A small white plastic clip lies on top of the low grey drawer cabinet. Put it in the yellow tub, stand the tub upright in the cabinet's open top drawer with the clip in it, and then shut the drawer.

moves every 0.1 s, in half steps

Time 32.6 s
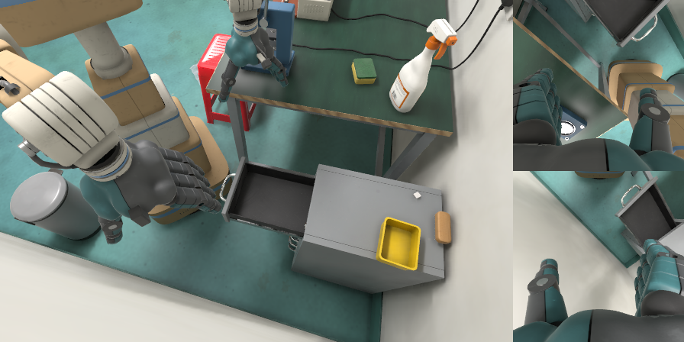C561 R446618295499600500588500547156t500404681i543593684m514593684r486593684l457593684e382564346 L488650410500600501412500453157t500597680i543407683m514407683r486407683l457407683e467609485

R494496503 L497496500t500499500i500501500m500501500r500501500l500501500
R487500507500500497500 L499498496500502497500t500494500i500506500m500506500r500506500l500506500
R476504510 L503502489500506494500t500488500i500512500m500512500r500512500l500512500
R461514518500500494500 L508506472498512490500t500488500i500512500m500512500r500512500l500512500
R448520525501500490500 L515508453497518486500t500489500i500511500m500511500r500511500l500511500
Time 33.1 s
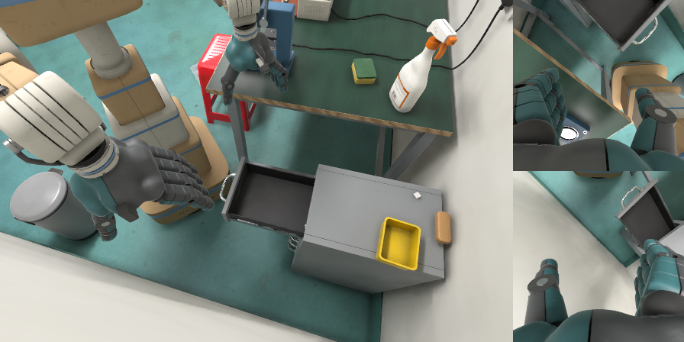C561 R441620297503600500588497547156t500404681i543593684m514593684r486593684l457593684e378573348 L489651405505600500409504459142t500586681i543418684m514418684r486418684l457418684e464612481

R437524528500500489500 L521508437498520482500t500490499i500511500m500511500r500511500l500511500
R433524530500500489500 L525506425500522480500t500490500i500511500m500511500r500511500l500511500
R436528532501500490500 L531502413498524479500t500490500i500511500m500511500r500511500l500511500
R437528531501500490500 L534498407497524480500t500490500i500511500m500511500r500511500l500511500
R437528531501500490500 L536492402497522480500t500490500i500511500m500511500r500511500l500511500
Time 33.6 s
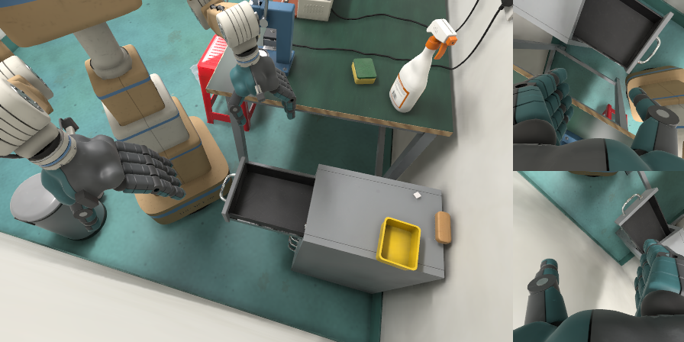C561 R424627305516599499587487547156t500404681i543593684m514593684r486593684l457593684e365596359 L498653383520598496404519479114t500573681i543434684m514434684r486434684l457434684e456617460

R437530528501500490500 L539486396497520480500t500490500i500511500m500511500r500511500l500511500
R435530530501500490500 L542480390497520480500t500490500i500511500m500511500r500511500l500511500
R434528531501500490500 L546474386497522480500t500490500i500511500m500511500r500511500l500511500
R434524531501500490500 L552464383497522480500t500490500i500511500m500511500r500511500l500511500
R434524531501500490500 L556456382495520482500t500490500i500512500m500512500r500512500l500512500
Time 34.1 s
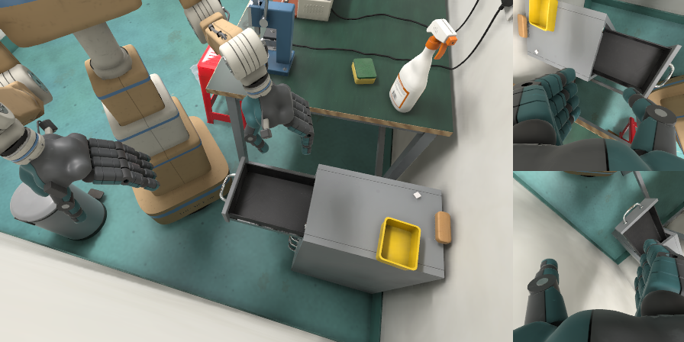C561 R407635313526597499585477547156t500404681i543593684m514593684r486593684l457593684e349611371 L512647352534594489406534498086t500561681i543450684m514450684r486450684l457450684e458611434

R436526532501500490500 L561446381495518482500t500490500i500512500m500512500r500512500l500512500
R437526531501500490500 L569436386495518482500t500489500i500512500m500512500r500512500l500512500
R435526530500500489500 L577422391494520483500t500489500i500513500m500513500r500513500l500513500
R435526530501500487500 L586408399494520483500t500489500i500513500m500513500r500513500l500513500
R437526531503500489500 L597390410495518485500t500488499i500513499m500513499r500513499l500513499
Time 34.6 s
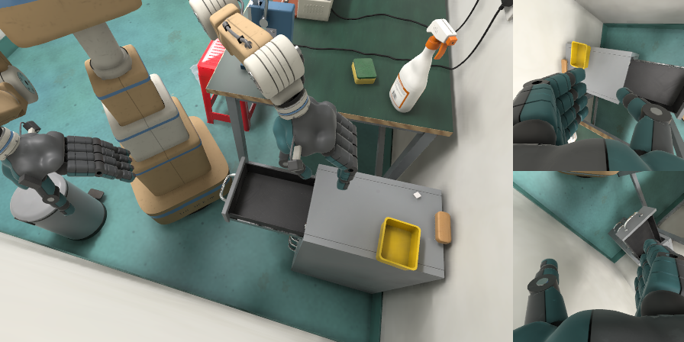C561 R390643321537593499582468547156t500404681i543593684m514593684r486593684l457593684e329619383 L533629321543588481412546513054t500548681i543468684m514468684r486468684l457468684e470591410

R437526531501500490500 L607372423495518485500t500488500i500512500m500512500r500512500l500512500
R438526529500498489500 L613356443495516485500t500487500i500506500m500506500r500506500l500506500
R441524529500498489500 L615346467495516485500t500488500i500505500m500505500r500505500l500505500
R451520525501500490500 L597360488496512487500t500487500
R464514518501500493500 L568398504494508492500t500498500
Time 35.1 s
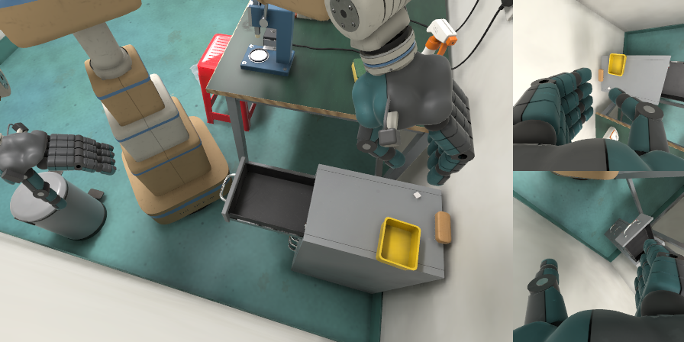C561 R375650329546589499579460547156t500404681i543593684m514593684r486593684l457593684e304621393 L562593309549583473420555524029t500532681i543477684m514477684r486477684l457477684e484556396

R479508510 L537442508t500492498i500504499m500504499r500504499l500504499
L514476508t500497500i500501500m500501500r500501500l500501500
R499498501500500500500 L500492503t500495499i500501500m500501500r500501500l500501500
Lt500488497i500504499m500504499r500504499l500504499
Lt500498500i500499500m500499500r500499500l500499500
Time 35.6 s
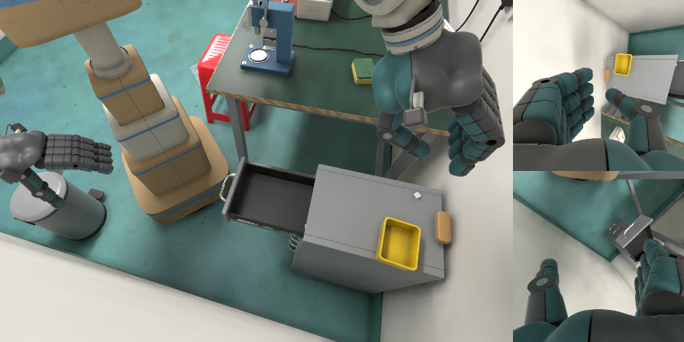C561 R374650329546589499578460548156t500404681i543593684m514593684r486593684l457593684e300620395 L566589310550582471421557524022t500527680i543479683m514479683r486479683l457479683e486551396

Lt500496499i500501500m500501500r500501500l500501500
L496494504t500501502i500497501m500497501r500497501l500497501
R496496501 Lt500501501
hold
Li500499500m500499500r500499500l500499500
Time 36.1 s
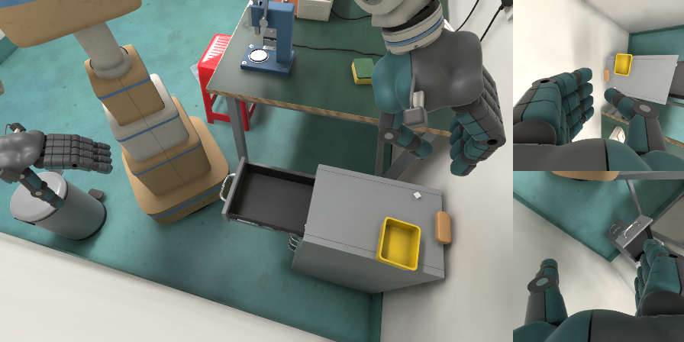C561 R374650329546589499578460548156t500404681i543593684m514593684r486593684l457593684e299620395 L566589310550581471421557524021t500525680i543478684m514478684r486478684l457478684e486551396

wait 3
R499500501 L496500504
R499508501e504510493 L496506504e496496490
R499516501e503520491 L494514506e496506490
R499522501e503526491 L494522506e497514492
R499526501e503532491 L496526504e497518492
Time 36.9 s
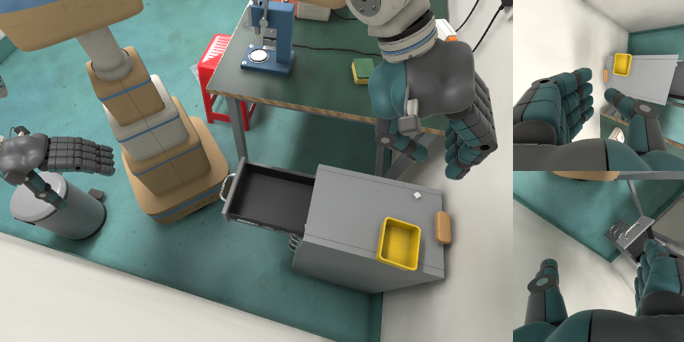C561 R374654330546589499578460548156t500404681i543593684m514593684r486593684l457593684e299623395 L566593310550582471421557524021t500525680i543478684m514478684r486478684l457478684e486555396

R499534501e503538491 L496532504e497526492
R499540501e503540491 L496538504e497530492
R499544501e504540496 L496544504e497532492
R499546501e506540497 L496544504e497532492
R499540501e503540494 L496538504e497532492
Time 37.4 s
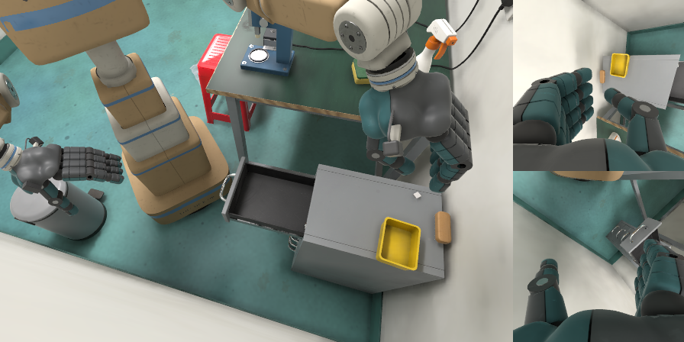C561 R374666330546589499578460548156t500404681i543593684m514593684r486593684l457593684e299634396 L566605310550582471421557524021t500525680i543478684m514478684r486478684l457478684e486567397

R497538503e503540491 L496538504e498532490
R499538501e503540491 L496538504e498532490
R499538501e503540491 L496536504e498532490
R499538501e503540491 L497536506e500532492
R499536501e501540490 L497536506e500532492
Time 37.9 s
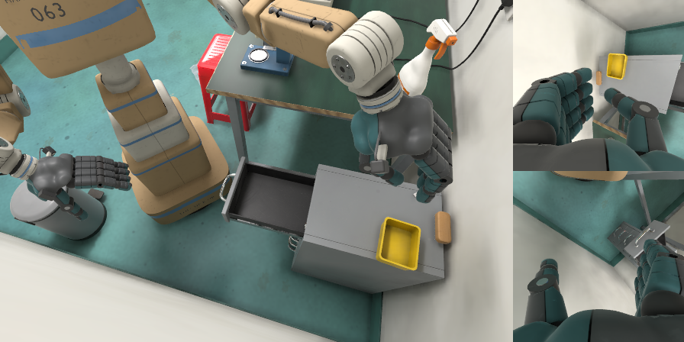C561 R374678330546589499578460548156t500404681i543593684m514593684r486593684l457593684e299645396 L566617310550582471421557524021t500525680i543478684m514478684r486478684l457478684e487580397

R499538501e501540490 L496538504e498532490
R499536501e501540490 L497536503e498532490
R499536501e501540490 L497534503e500532492
R499538501e501540490 L496536504e500534492
R499538501e501540490 L496538504e500536492
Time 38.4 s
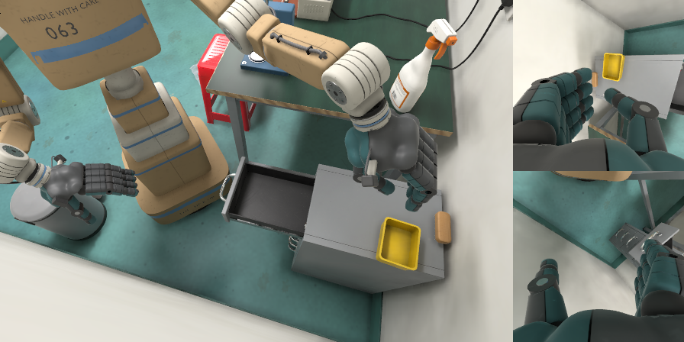C561 R374689330546589499578460548156t500404681i543593684m514593684r486593684l457593684e299656395 L566628310550582471421557524021t500525680i543478684m514478684r486478684l457478684e488593397

R499538501e501540490 L497536503e501536490
R499536501e500540489 L497534503e501534490
R499536501e500540489 L497534503e501534490
R499540501e501540490 L497538503501500499500e501538490
R499540501e501542490 L497540503e501540490
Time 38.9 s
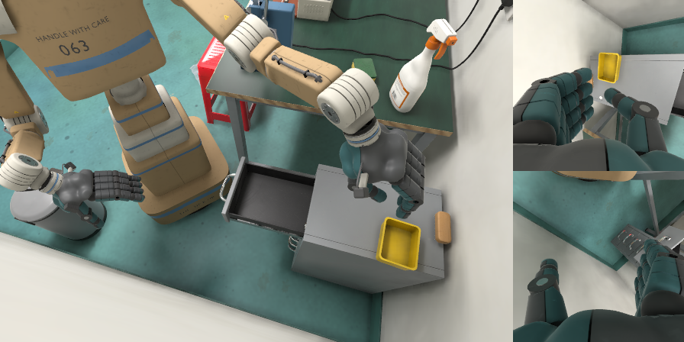C561 R374700330546589499578460548156t500404681i543593684m514593684r486593684l457593684e298667395 L566639310551582472421557524021t500525680i543478684m514478684r486478684l457478684e489606397

R497540500e500542492 L497540503e503542491
R497538500e500540489 L497538503e504540493
R499538501e500540489 L496536504e504538493
R499538501501500499500e501540490 L497536503e504540493
R499538501e501540490 L497536503e503538491
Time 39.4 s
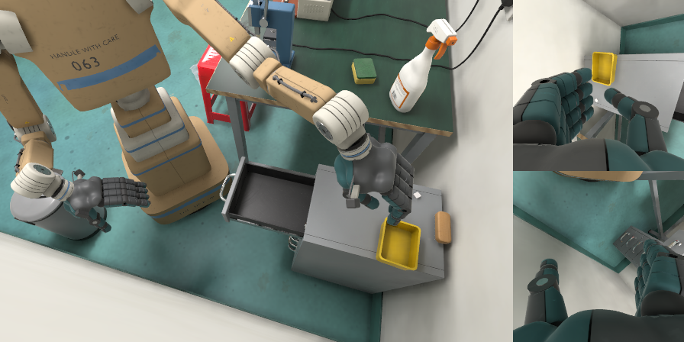C561 R373711330546589500578459547156t500404681i543593684m514593684r486593684l457593684e297678394 L566651310551581472422557524021t500525680i543478684m514478684r486478684l457478684e491620397

R499536501500500500500e503540491 L497534503e503538491
R499536501e503540491 L497536503e504538493
R499534501e501538490 L497534503e504538493
R499536501e500538492 L499534501e505538491
R499536501e500540492 L499534501e505540491
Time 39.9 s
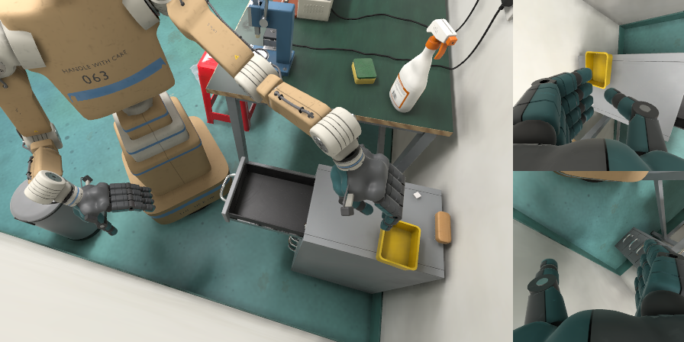C561 R373722330546589500578459547156t500404681i543593684m514593684r486593684l457593684e296689393 L566661310551581472422557524021t500525680i543478684m514478684r486478684l457478684e492633397

R499538501e500540492 L497538503e505542491
R500536500e500540489 L497536503e505542491
R499538501e500540492 L497536503e505542491
R499536501e498538490 L499534501e505542491
R499538501e498538490 L499534501e507542493
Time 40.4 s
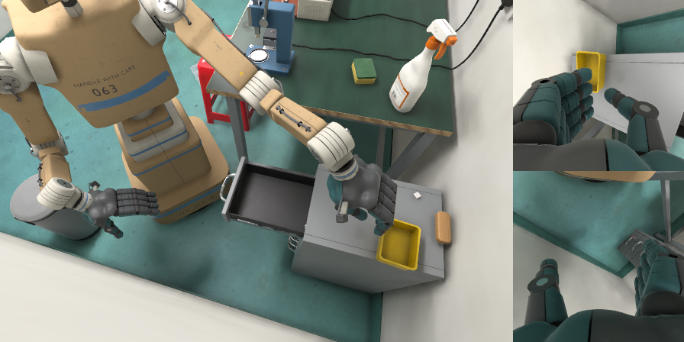C561 R373732330546589500578459547156t500404681i543593684m514593684r486593684l457593684e294699393 L565671310551581472422557524021t500525680i543478684m514478684r486478684l457478684e494647397

R500536500e498540490 L497534503e507542493
R500534500e497538489 L497532503e507542493
R500530500e497538486 L499528501e508540491
R497524500e494536483 L499522501e508536491
R497516500e495526485 L499514501e505526491
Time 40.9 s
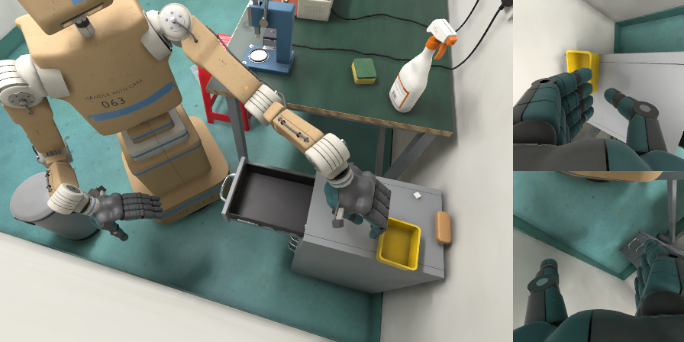C561 R373742330546589500578460547156t500404681i543593684m514593684r486593684l457593684e292709390 L565682310551581472422557524021t500525680i543478684m514478684r486478684l457478684e497660396

R500510500e500516492 L499504501e503512491
R500504500499500499500 L497498503499500501500
L497498503
hold
hold
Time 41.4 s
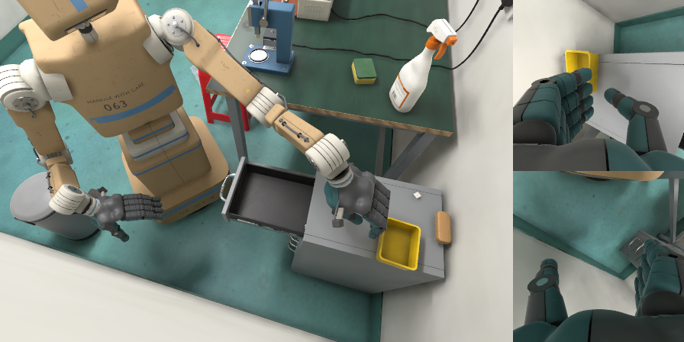C561 R374744330547588499578459548156t500404681i543593684m514593684r486593684l457593684e292711390 L565682310550582471421557524021t500525680i543478684m514478684r486478684l457478684e498662397

hold
L510504490
L525512477499502501500
L533518471499502504500
L538520470497502506500
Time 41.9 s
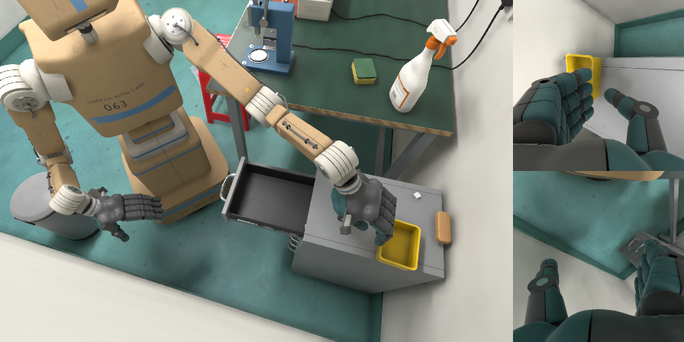C561 R374744330547589499578459547156t500404681i543593684m514593684r486593684l457593684e292711390 L571686306548583471420555524021t500525680i543478684m514478684r486478684l457478684e497656392

L532526473
L527530481497500500500
L515528490
L507520498
L501518501
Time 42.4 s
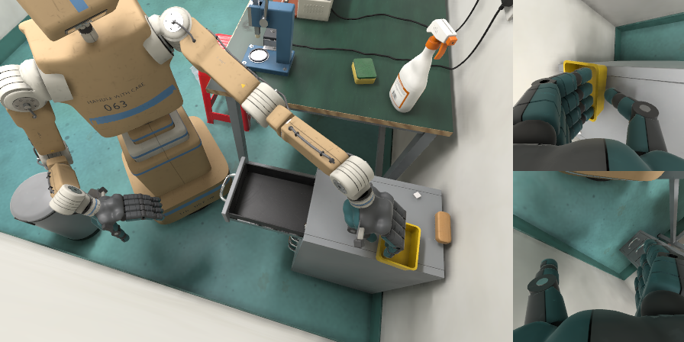C561 R374744330547588499578459547156t500404681i543593684m514593684r486593684l457593684e292711390 L577694300546583470419554524021t500525680i543478684m514478684r486478684l457478684e496647386

L501514501
L499506504
L496498504
hold
hold
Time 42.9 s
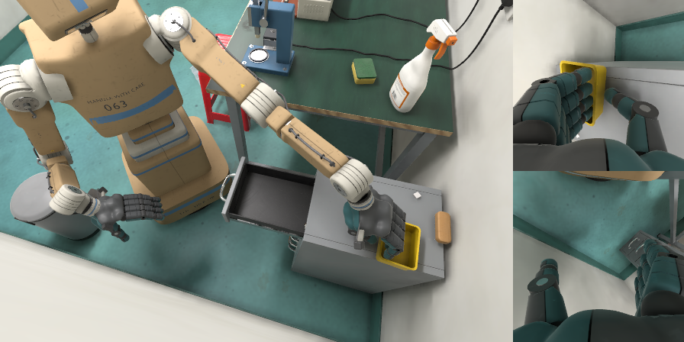C561 R373744330547588499578459547156t500404681i543593684m514593684r486593684l457593684e292711390 L578696300547583469419554524021t500525680i543478684m514478684r486478684l457478684e495646385

L494496506
hold
L486496509501500504500
L471496516504500507500
L459496522507500510500
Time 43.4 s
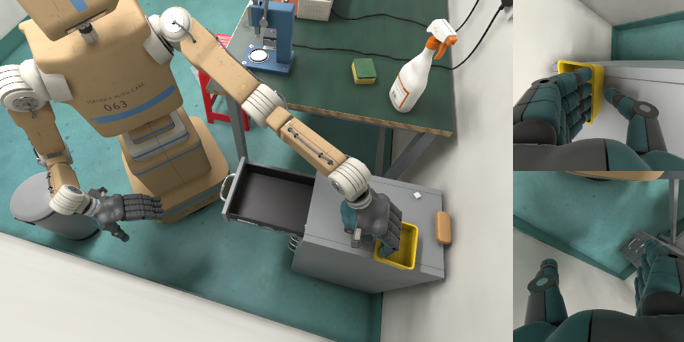C561 R374744330547588499578459547156t500404681i543593684m514593684r486593684l457593684e292711390 L574696302544585471418551525021t500525680i543478684m514478684r486478684l457478684e496649387

L452500526510500515500
L448498525510500518500
L447500526512500520500
L447500524512500520500
L447500524513498518500
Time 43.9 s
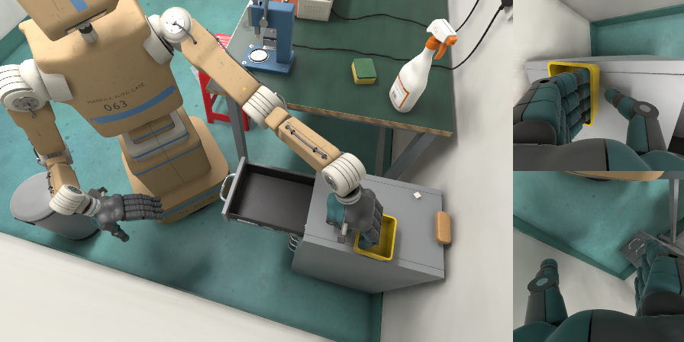C561 R373744330547589499578459547156t500404681i543593684m514593684r486593684l457593684e292711390 L561697308530593480411534529021t500525680i543478684m514478684r486478684l457478684e496652388

L447500524513498518500
L447500524510498518500
L445498525509498517500
L445498525509498517500
L447496524507498515500
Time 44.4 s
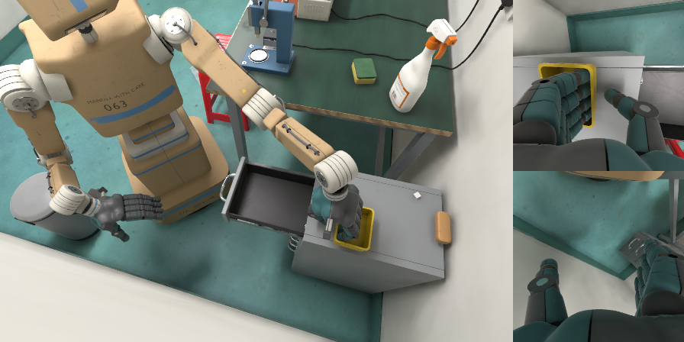C561 R374744330547588499578459547156t500404681i543593684m514593684r486593684l457593684e292711390 L546698314516598489406519530021t500525680i543478684m514478684r486478684l457478684e495656389

L447494524507498515500
L448494522506498514500
L448494522506498511500
L455498521504498510500
L466496515502498507500
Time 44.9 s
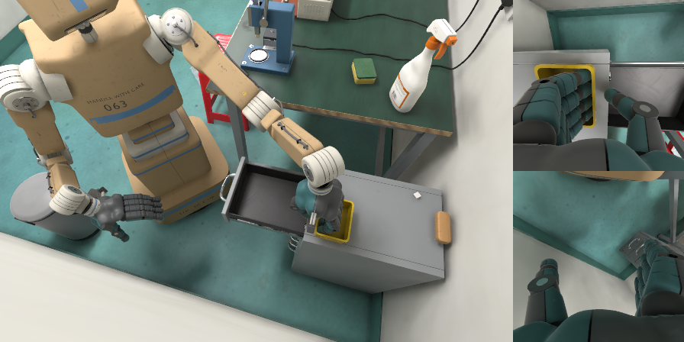C561 R373744330547588499578459547156t500404681i543593684m514593684r486593684l457593684e292711390 L534697319507599493405509529021t500525680i543478684m514478684r486478684l457478684e495662392

L485486507501498504500
L506468500
L523448497
L533432501
L534432502
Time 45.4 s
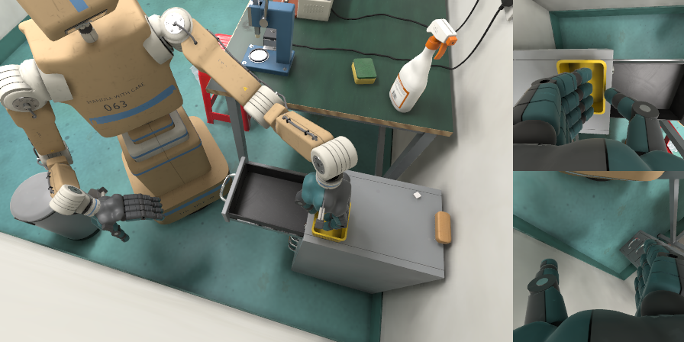C561 R373744330547588499578459547156t500404681i543593684m514593684r486593684l457593684e292711390 L538686319505600493404507528021t500525680i543478684m514478684r486478684l457478684e497654390

L533446504500500500500
L524468504
hold
L500494503
L497496503
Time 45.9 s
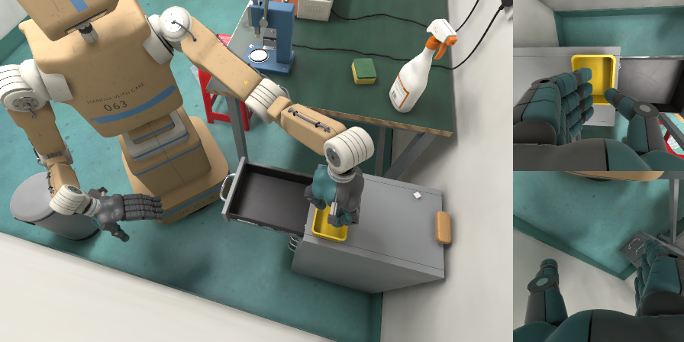C561 R373744330547588499578459547156t500404681i543593684m514593684r486593684l457593684e292711390 L542680319505600494404506528021t500525680i543478684m514478684r486478684l457478684e498645388

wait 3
L497494503
hold
L497494503
hold
hold
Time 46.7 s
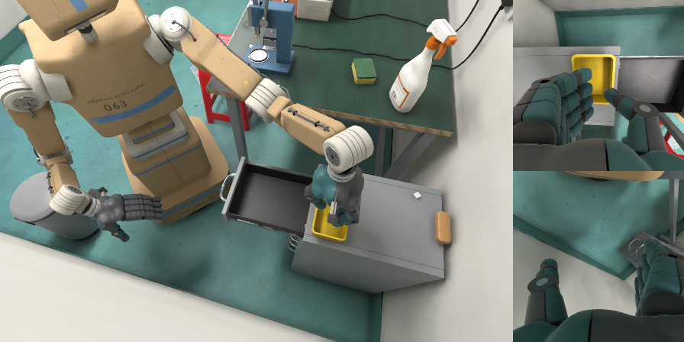C561 R373744330547588499578459547156t500404681i543593684m514593684r486593684l457593684e292711390 L542680320505600494404507528021t500525680i543478684m514478684r486478684l457478684e498646389

hold
Lt500490501i500501502m500501502r500501502l500501502
Lt500470501i500499508m500499508r500499508l500499508
Lt500445493i500502511m500502511r500502511l500502511
Lt500433480i500507509m500507509r500507509l500507509
Lt500446479
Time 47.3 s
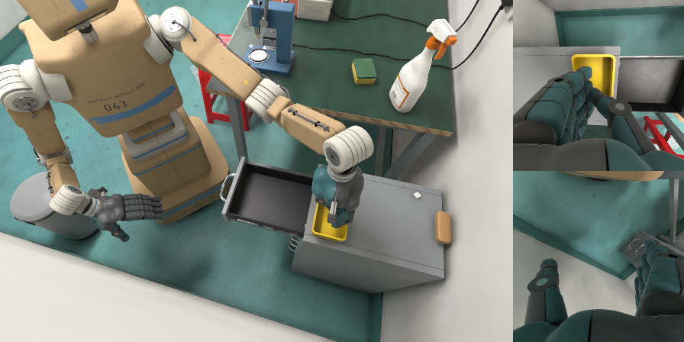C561 R373744330547589499578459547156t500404681i543593684m514593684r486593684l457593684e292711390 L542680320505600494404507528000t500490682i543477694m514477694r486477694l457477694e498646389

Lm500506501r500506501
Lt500466478i500506500m500507500r500507500l500506500
Lt500472481i500509499m500507500r500507500l500509499
L499496504t500474482i500510499m500506500r500506500l500510499
L516496510499500496500t500475482i500514498m500506500r500506500l500514498
